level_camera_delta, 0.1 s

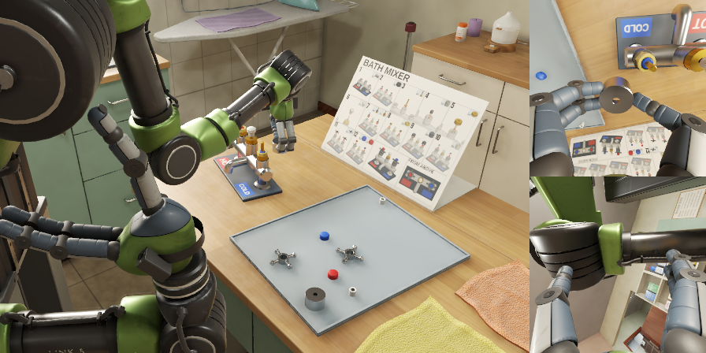R -192 262 421, -72 -69 -5, -69 72 -6, 126, tips 0 -75 146, 12 74 147, -12 74 147. L 39 660 1202, 1 100 -1, -26 1 97, 33, tips 0 25 129, 12 -25 130, -12 -25 131. Base. Camera 1666, 0 53 85, 100 0 0

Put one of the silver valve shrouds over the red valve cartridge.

R500500500500500500500i500500500m500500500 L470472547500476501486t500496498i500504499m500504499 B500500500
